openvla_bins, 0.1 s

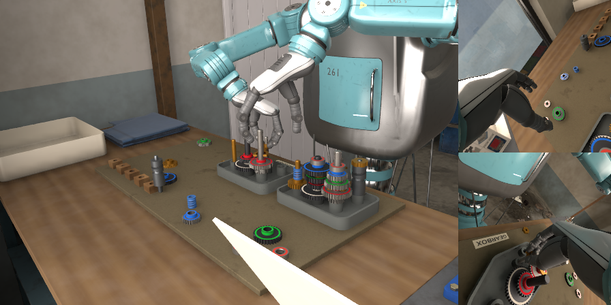R 93 -26 998, 12 95 29, 89 3 -45, 6, tips 15 35 125, 24 54 125, 7 58 125. L 78 -40 721, 7 94 35, 94 -17 28, 79, tips 15 1 124, 24 -94 125, 6 -94 125. Base. Camera 1227, -6 -94 -34

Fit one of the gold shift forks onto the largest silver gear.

128 129 128 128 128 128 0 128 128 128 128 128 128 128 128 128 128 128 128 128 128 128 211 128 128 128 128 128 128 128 128 128 128 128 128
